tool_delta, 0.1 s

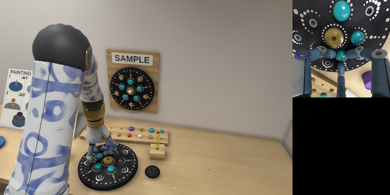R -178 546 582, 0 100 -1, -98 0 -19, 29, tips 0 -23 131, 19 11 131, -20 11 131. Base. Camera 1377, 1 44 90, 100 -1 0

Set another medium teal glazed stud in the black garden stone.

R491483483500499505504t500498501i502501501m498501501
